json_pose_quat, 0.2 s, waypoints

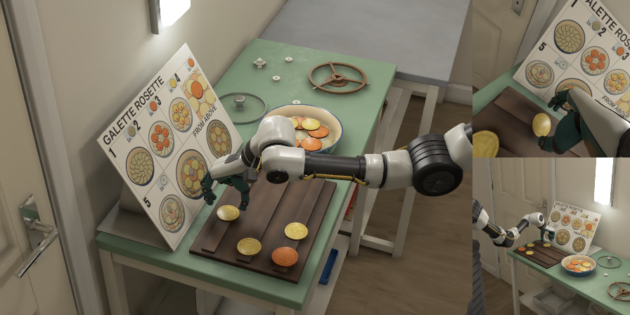R 637 -338 59, -1 0 -100, 90 -43 0, 59, tips 15 10 124, 24 84 126, 7 84 125, -10 40 66, -22 40 59. Base. Camera 694 721 1033, -6 -78 -63, -100 7 0
{"arm": {"position": [0.637, -0.338, 0.059], "rotation": [0.001, -0.846, -0.533, 0.003], "gripper": 0.059, "thumb": [0.015, 0.010, 0.124], "index": [0.024, 0.084, 0.126], "middle": [0.007, 0.084, 0.125], "ring": [-0.010, 0.040, 0.066], "little": [-0.022, 0.040, 0.059]}, "base": [0.000, 0.000, 0.000]}

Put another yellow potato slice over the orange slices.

{"arm": {"position": [0.637, -0.338, 0.049], "middle": [0.006, 0.084, 0.125], "ring": [-0.010, 0.040, 0.065]}}
